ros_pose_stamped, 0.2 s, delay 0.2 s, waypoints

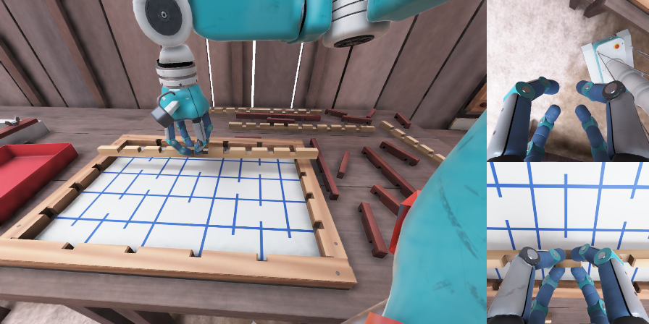R 440 -199 74, 0 -2 -100, 100 -1 0, 14, tips 0 -13 122, 14 0 122, 0 14 122, -14 0 122. L 389 303 226, -1 0 -100, 41 -91 0, 31, tips 0 22 123, 22 0 123, 0 -22 123, -22 0 123. Base. Head -43 38. Camera 140 -59 279, 58 -54 -61, -68 -73 0
right_pose: {position: {x: 0.4397, y: -0.1986, z: 0.0737}, orientation: {x: 0.712, y: 0.702, z: -0.006, w: 0.005}}
right_gripper: {position: 0.0137}
right_thumb: {thumb_x: 0.0000, thumb_y: -0.0129, thumb_z: 0.1218}
right_index: {index_x: 0.0138, index_y: 0.0000, index_z: 0.1223}
right_middle: {middle_x: 0.0000, middle_y: 0.0141, middle_z: 0.1224}
right_ring: {ring_x: -0.0141, ring_y: 0.0000, ring_z: 0.1224}
left_pose: {position: {x: 0.3892, y: 0.3032, z: 0.2259}, orientation: {x: -0.978, y: -0.209, z: 0.005, w: 0.000}}
left_gripper: {position: 0.0310}
left_thumb: {thumb_x: 0.0000, thumb_y: 0.0223, thumb_z: 0.1232}
left_index: {index_x: 0.0225, index_y: 0.0000, index_z: 0.1230}
left_middle: {middle_x: 0.0000, middle_y: -0.0221, middle_z: 0.1230}
left_ring: {ring_x: -0.0222, ring_y: 0.0000, ring_z: 0.1229}
base: {forward: 0.0000, left: 0.0000, turn_left: 0.000}
head: {pan: -0.752, tilt: 0.658}

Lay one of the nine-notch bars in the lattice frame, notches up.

right_pose: {position: {x: 0.4436, y: -0.1724, z: 0.0672}, orientation: {x: 0.715, y: 0.699, z: 0.001, w: 0.005}}
right_gripper: {position: 0.0000}
right_thumb: {thumb_x: 0.0000, thumb_y: 0.0099, thumb_z: 0.1061}
right_index: {index_x: -0.0184, index_y: 0.0000, index_z: 0.0960}
right_middle: {middle_x: 0.0000, middle_y: -0.0190, middle_z: 0.0963}
right_ring: {ring_x: 0.0191, ring_y: 0.0000, ring_z: 0.0961}
left_pose: {position: {x: 0.3886, y: 0.3037, z: 0.2257}, orientation: {x: -0.978, y: -0.209, z: 0.005, w: 0.000}}
left_gripper: {position: 0.0313}
left_thumb: {thumb_x: 0.0000, thumb_y: 0.0232, thumb_z: 0.1226}
left_index: {index_x: 0.0228, index_y: 0.0000, index_z: 0.1227}
left_middle: {middle_x: 0.0000, middle_y: -0.0223, middle_z: 0.1227}
left_ring: {ring_x: -0.0222, ring_y: 0.0000, ring_z: 0.1226}
base: {forward: -0.0002, left: -0.0001, turn_left: 0.001}
head: {pan: -0.745, tilt: 0.658}
